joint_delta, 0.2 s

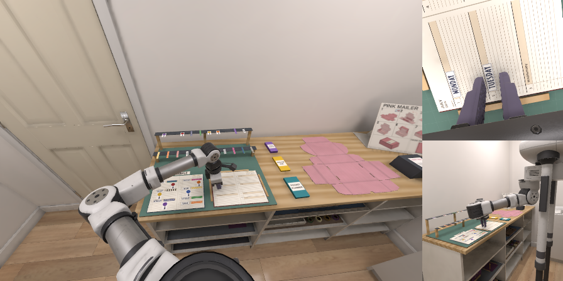R joints -56 80 94 119 96 82 26, 659 -71 877, -1 -19 -98, -100 -2 1, 19. Torso joints 681. Base. Camera 255 -5 1484, 78 -5 -63, -7 -100 0

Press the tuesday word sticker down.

R535514511505503523457500 B500500500
